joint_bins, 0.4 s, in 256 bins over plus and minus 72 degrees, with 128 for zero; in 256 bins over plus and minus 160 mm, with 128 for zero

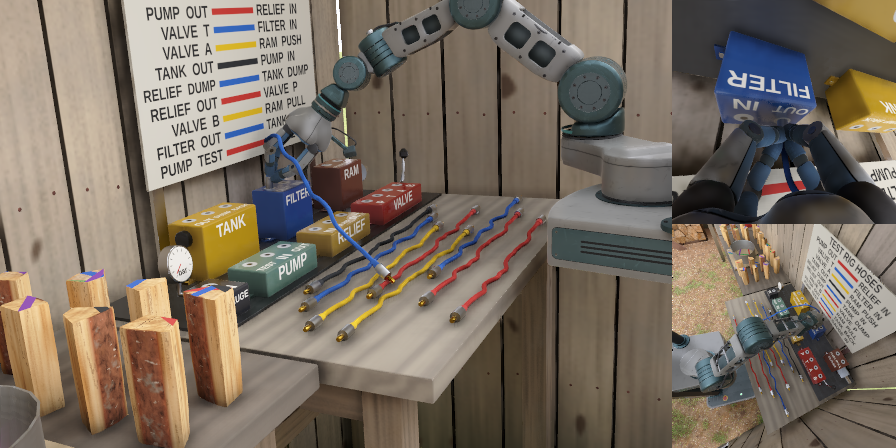R joints 38 -53 43 79 -15 17 -51, 774 137 144, 54 39 -75, 10 85 52, 1, tips 0 -6 155, 9 0 159, 0 14 154, -15 0 155. Torso joints 582. Base. Camera -335 1281 445, 62 -74 -26, -78 -63 -7

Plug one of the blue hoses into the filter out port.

128 128 126 128 128 130 128 0 128 117 138 142 128 146 128 140 142 116 128 143 128 128 128 128
